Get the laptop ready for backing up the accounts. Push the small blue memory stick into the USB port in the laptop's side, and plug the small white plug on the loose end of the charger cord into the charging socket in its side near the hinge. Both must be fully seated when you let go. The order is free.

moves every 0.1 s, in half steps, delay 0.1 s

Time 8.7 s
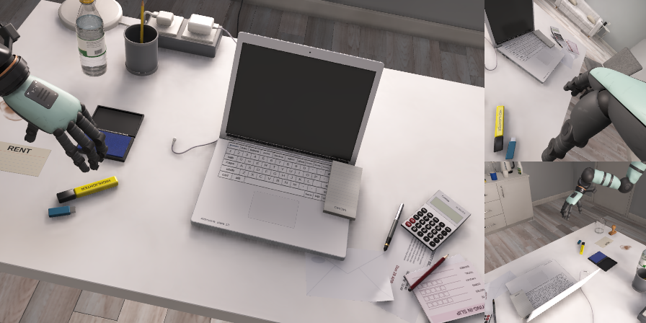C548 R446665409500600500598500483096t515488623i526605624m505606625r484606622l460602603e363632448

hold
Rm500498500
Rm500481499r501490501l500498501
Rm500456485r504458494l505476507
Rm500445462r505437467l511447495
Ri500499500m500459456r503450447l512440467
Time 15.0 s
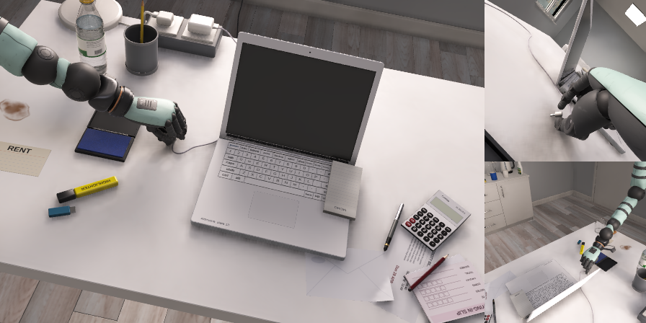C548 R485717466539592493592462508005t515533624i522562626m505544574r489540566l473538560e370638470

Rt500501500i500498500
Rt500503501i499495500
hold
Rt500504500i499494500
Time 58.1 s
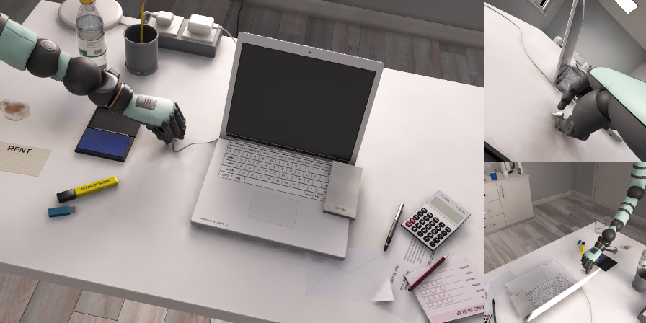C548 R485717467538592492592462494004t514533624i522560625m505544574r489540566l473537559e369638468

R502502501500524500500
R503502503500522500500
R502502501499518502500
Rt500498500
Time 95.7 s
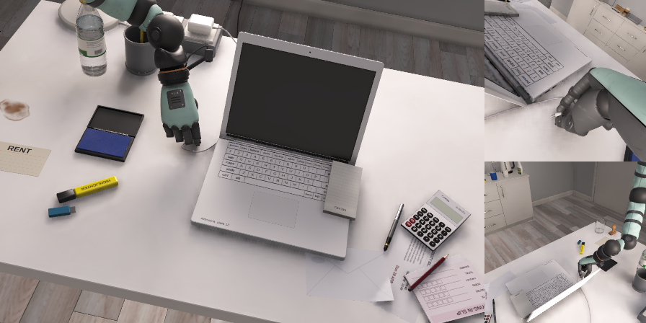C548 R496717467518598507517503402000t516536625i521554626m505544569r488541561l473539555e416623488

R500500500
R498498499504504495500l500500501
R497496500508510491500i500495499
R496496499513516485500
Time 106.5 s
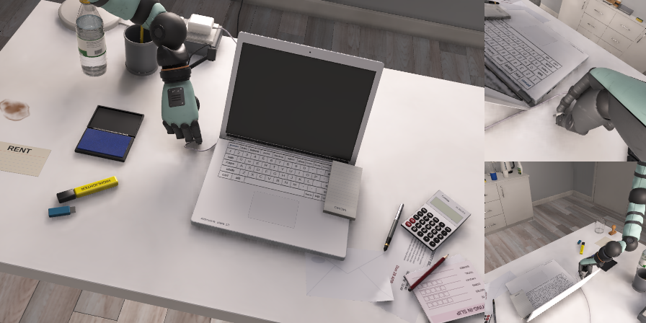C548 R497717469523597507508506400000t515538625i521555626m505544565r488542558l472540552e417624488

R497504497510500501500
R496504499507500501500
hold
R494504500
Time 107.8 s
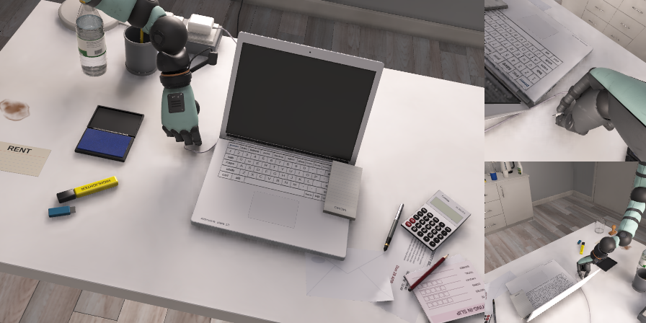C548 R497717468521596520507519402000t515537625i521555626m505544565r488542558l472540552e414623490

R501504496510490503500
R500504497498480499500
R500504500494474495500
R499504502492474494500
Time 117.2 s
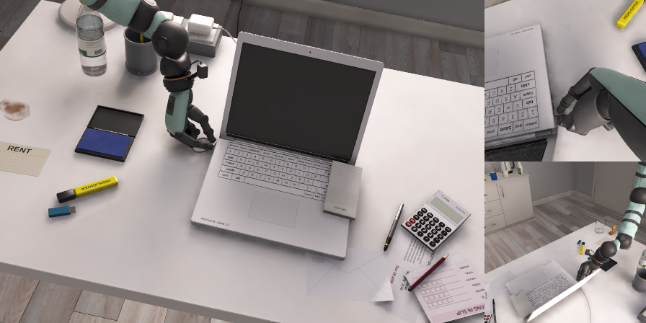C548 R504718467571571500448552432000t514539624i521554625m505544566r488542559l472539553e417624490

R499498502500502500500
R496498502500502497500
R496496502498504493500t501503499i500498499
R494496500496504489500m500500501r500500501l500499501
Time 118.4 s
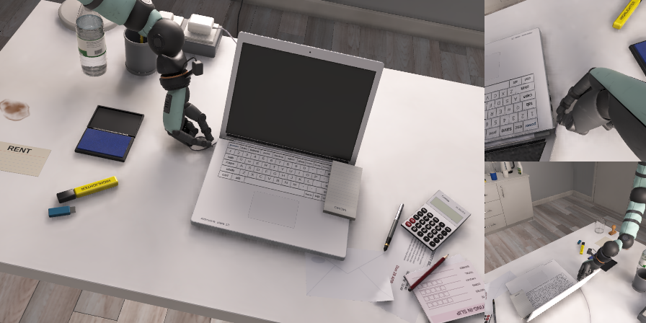C548 R503717467571570498448551431000t515540624i521552625m505543569r489541561l473538555e415623489

R502502501492488530500i501508501r500499504l500499504
R502500501493488533500l500500502
R499500502493488533500r500500501
R505498504494488532500
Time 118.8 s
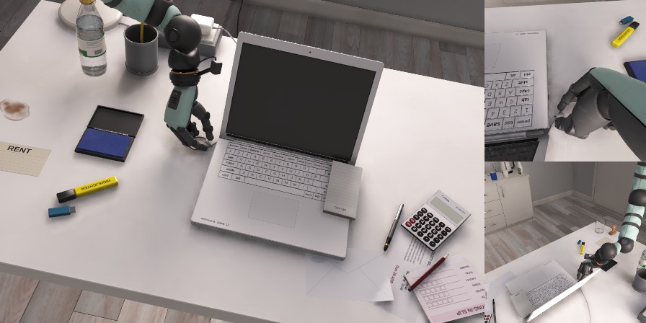C548 R503717467553585499445534424004t515533624i522560626m505544574r489540566l473537559e424624491

R503500500494490529500
R503500500497494516500
R500500500499498504500
hold
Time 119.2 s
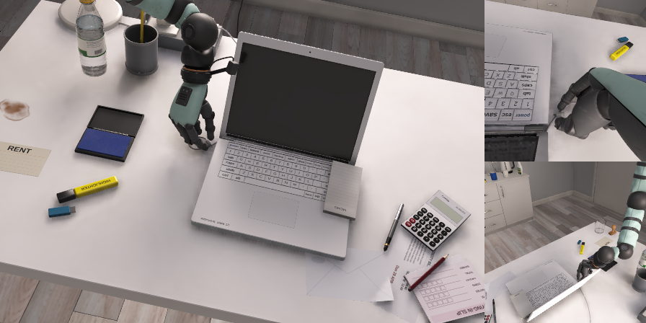C548 R503718467539592500445523420004t515533625i522561626m505544574r489540566l473537559e434624494

hold
hold
hold
hold
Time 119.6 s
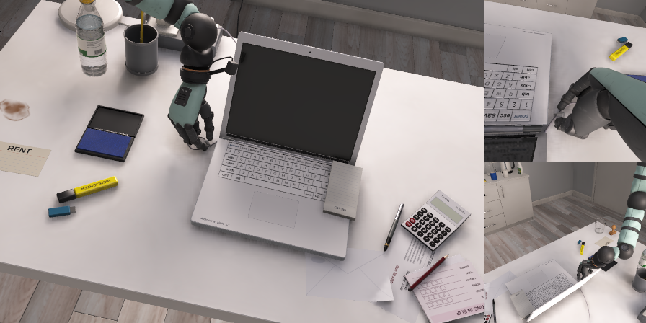C548 R503718467539592499445523420004t515533625i522561626m505544574r489540566l473537559e434624494

hold
R500500503496504499500
R500500503492508501500
R500500506487512500500
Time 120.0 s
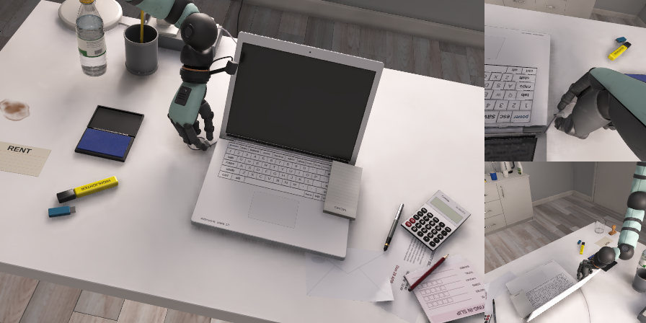C548 R502718467539592496444521420004t515533625i522561626m505544574r489540566l473537559e435624494

R499500504483514499500
R498500506483516499500
R500500506483516499500
R499500504486512498500
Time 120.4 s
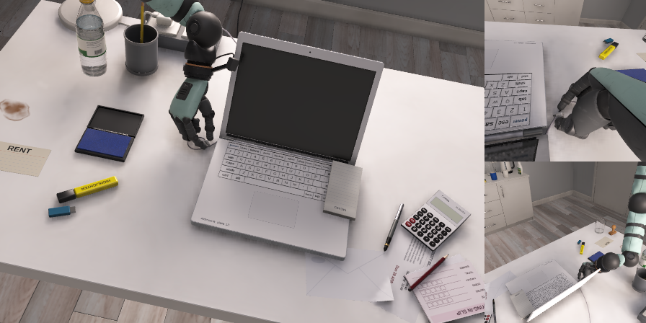C548 R502718468539590481435513425004t515533625i522561626m505544574r489540566l473537559e443622498

R499500504490508499500
R497500500
hold
hold
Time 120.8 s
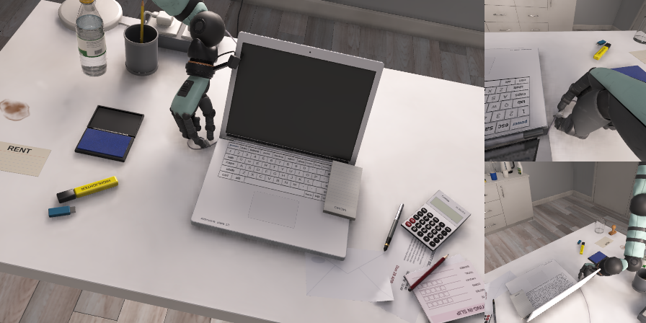C548 R502717468539588474432508427004t515533625i522561626m505544574r489540566l473538559e449620502

hold
hold
hold
Rt500503500i500497500
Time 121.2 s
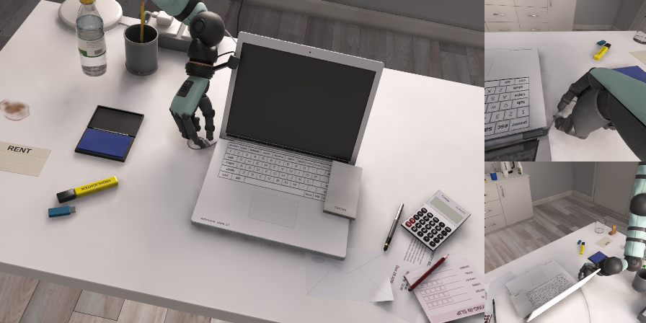C548 R502717468538589474432508427004t515533625i522561626m505544574r489540566l473538559e449620502

Rt500506500i499494500
Ri499494500
Rt500506500i499493500
Rt501504499i500495498
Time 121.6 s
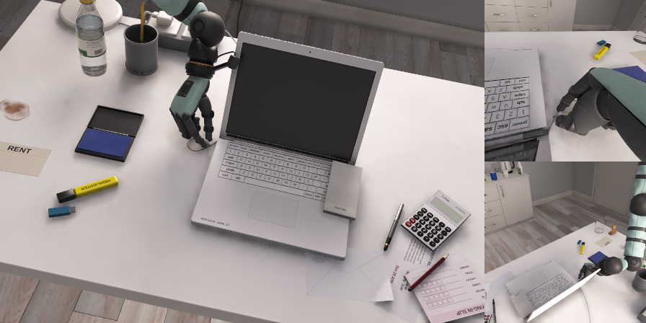C548 R502717468538589474432508427000t514536625i521557627m505544574r489540566l473538559e449620502

Rt501507497i499492496m500500497r500500497l500500498
hold
Rt501511497i499491497m500500497r500500497l500500497
Rt502508499i499493499m500500497r500500497
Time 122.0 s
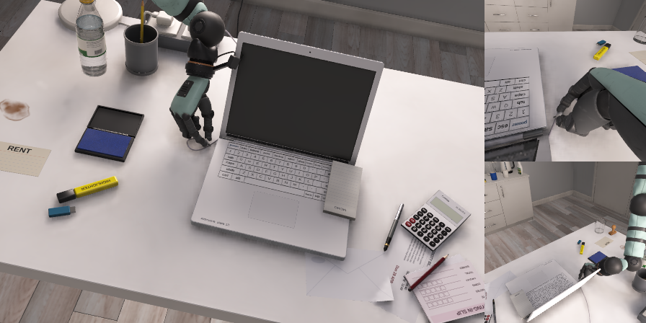C548 R502717468538589474432508427000t514537624i521555625m505544572r489540563l473538558e449620502

Rm500500497l500500498
Rr500501498l500501498
hold
hold
hold
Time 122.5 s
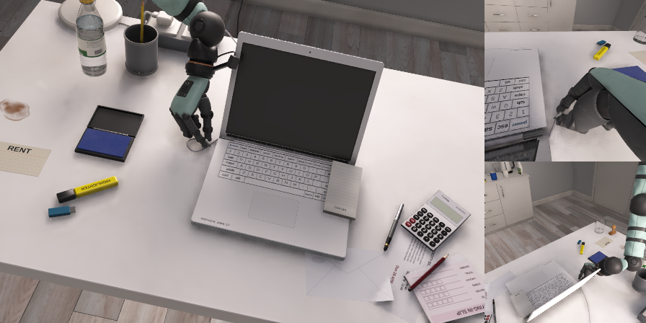C548 R502717468538589474432508427000t513538625i521555627m505544568r489541560l473538555e449620502

R500496500502494501500
R498492499502486504500
R494492498502478507500
R494494498503472508500
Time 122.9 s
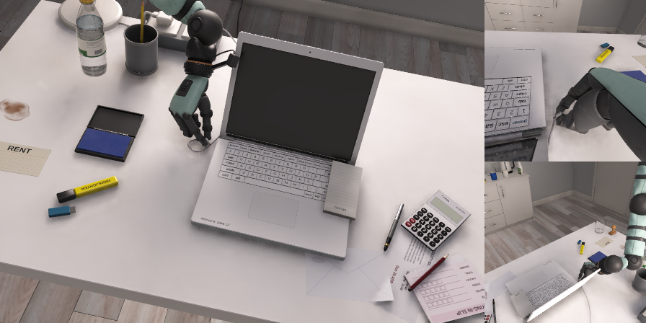C548 R502716468538590477437507423000t513537625i521555627m505544568r489541560l473538555e447621501

R491496498505468510500
R491498498505466510500t503508498
R491500498505466510500
R493502499505466510500
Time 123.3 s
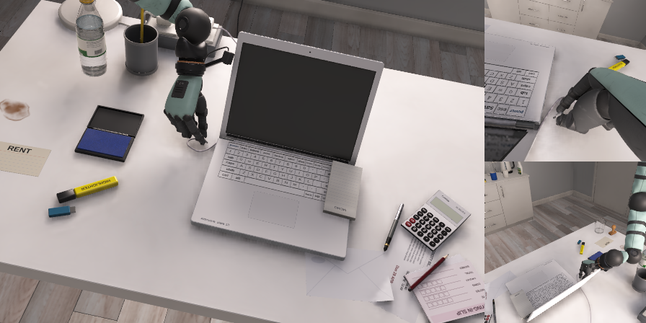C548 R500716468535593490457507410000t514538625i521555627m505544568r489541560l473538555e436623496

R493502499503468508500
R493502499505472507500
R496502499503480505500
R498504499502488504500
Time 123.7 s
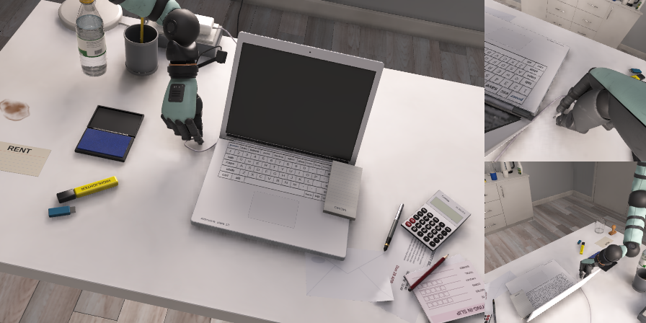C548 R498716468530595500478508403000t514538625i521555627m505544568r489541560l473538555e427624492

R500506500502494501500
R498506499
R499504502497494497500
R502502501494488498500
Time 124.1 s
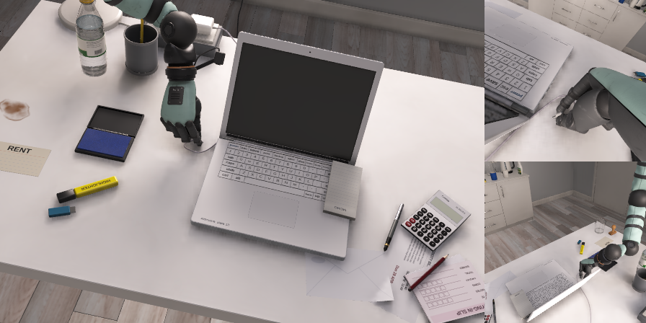C548 R498717468529596502482508402000t514538625i521555627m505544568r489541560l473538555e425624491

R500502500494484498500
R500502500493482496500
R498502499491482498500t504508498i499492497
R500502500491484498500t504509497i499491496m500500499
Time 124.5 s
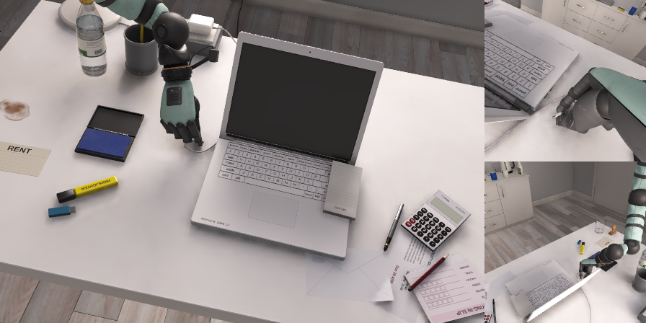C548 R498717468531595501494503400000t514537625i521555627m505544568r489541560l473538555e422624490

R502502501496490499500t503510497i499490496r500501499
R500502500498496499500m500501498l500501499
Rr500501498
hold
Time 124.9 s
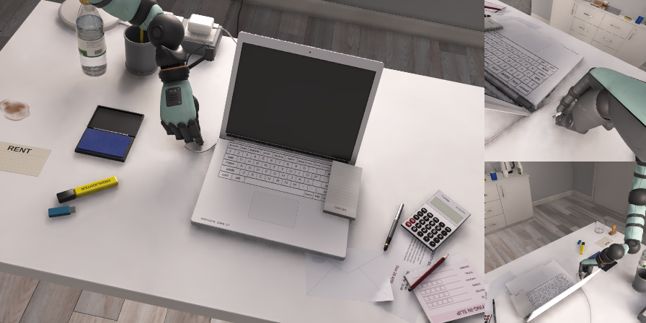C548 R498717468532595500501500400000t515537625i521555626m505544567r488542559l473539554e420624489

hold
Rt501505499i499495499
R500500500t501500500i500499500r500500501
Rt500499500i500500499
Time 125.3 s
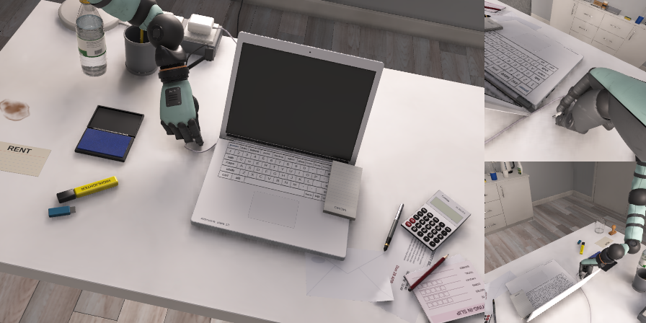C548 R498717468532595500500500400000t515537625i521555627m505545566r488542558l472539554e420624489

Ri500501500
Rt500499500i500501500
Ri500501500
Rt500495499i500504499m500500501
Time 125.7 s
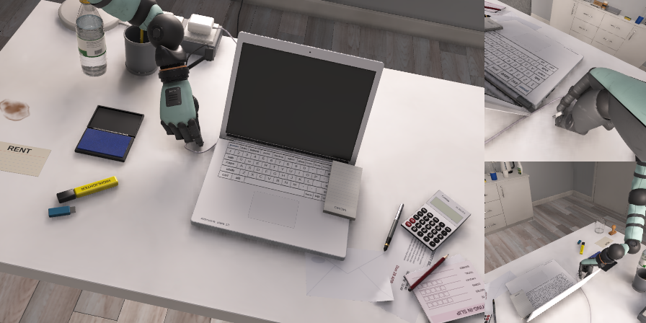C548 R498717468532595500500500400000t515535625i521557627m505545566r488542559l472539554e420624489

Ri500505499m500499504r500499503l500499503
Rt500497499i500503499m500499505r500499505l500499504
Ri500501500m500499505r500499505l500499504
R501498498502498501500t500501500m500500504r500499504l500499503
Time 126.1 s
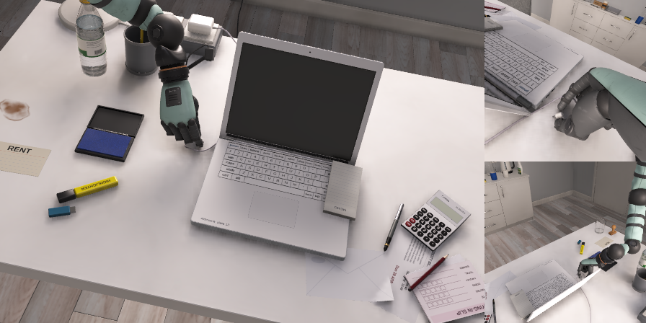C548 R498717468532595500500500400006t515531624i522561625m505544571r489541563l473538557e420624489

R501498498503494505500
R501498496503492508500
R503496497505490510500m500500501
R504496498505492510500
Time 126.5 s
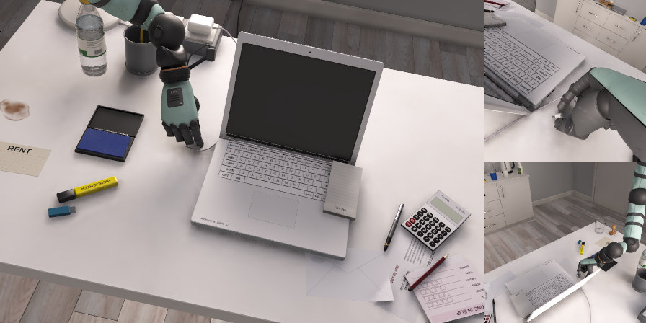C548 R498717468528596503505502400005t515532624i522561626m505544574r489540566l473538559e419624489

hold
hold
hold
hold
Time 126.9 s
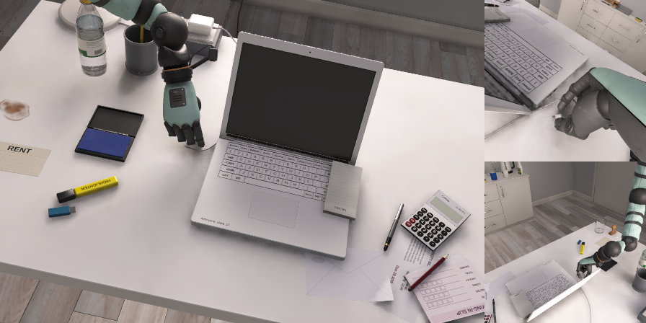C548 R498717468524597506508504400005t515532624i522561626m505543574r489540566l473538559e419624489

R498502499t501502500i500497500
Rt500505500i499494500
Rt500505500
Rt500505500i499494500
Rt500501499
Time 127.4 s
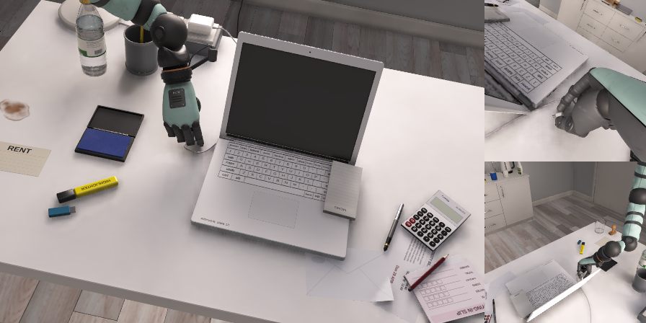C548 R498717468524597506507504400000t515536625i521556626m505543574r489540566l473538559e418624489

Rt501505498i500493497m500500499r500500499l500500499
Rt501506498m500500497r500500497l500500498
Rt501509498i499493497l500500497
R500500500m500500497r500500497
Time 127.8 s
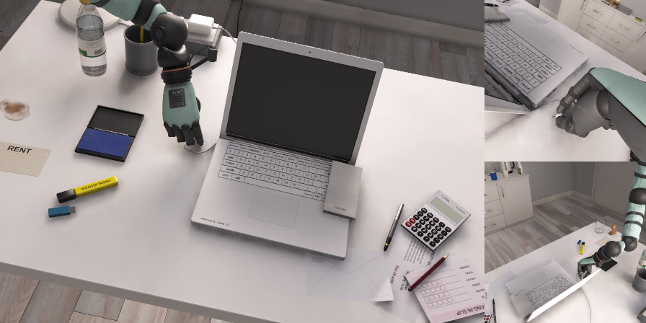C548 R498717468524597506507504400000t514536624i521554626m505544573r489540565l473538558e418624489

Rm500500497r500500497l500500498
Rt502507498i499492497m500500497l500501498
Rm500500497r500501498
Rm500500497r500501498l500501498
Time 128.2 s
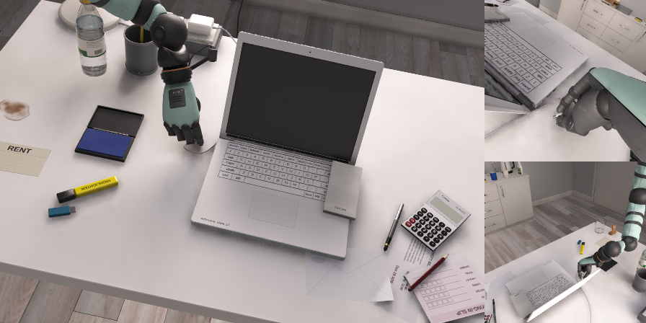C548 R498717468524597506507504400000t514538624i521555626m505544569r489540561l473538555e418624489

hold
R500498500m500501498r500501499l500501499
R500494500501502498500
R500490500504506495500
